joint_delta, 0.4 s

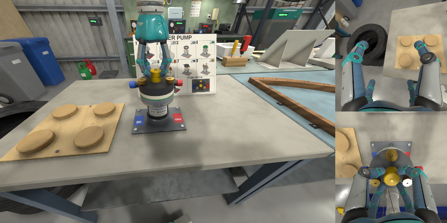R joints 74 37 -63 90 -99 95 38, 480 -128 202, 0 -1 -100, -88 -47 0, 40, tips 0 -26 123, 26 0 123, 0 27 123, -27 0 123. L joints 79 87 -82 140 -136 69 25, 451 313 284, 71 5 -71, 37 -88 30, 122, tips 0 68 123, 68 0 123, 0 -67 124, -68 0 123. Torso joints 532. Base. Head -23 39. Camera 155 -33 317, 72 -30 -63, -38 -92 0

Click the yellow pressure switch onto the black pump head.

R529537523544520526497503t500498500i502500500m500501500r499500500 L501499500501500501501501t500500500i500500500m500501500r501500500
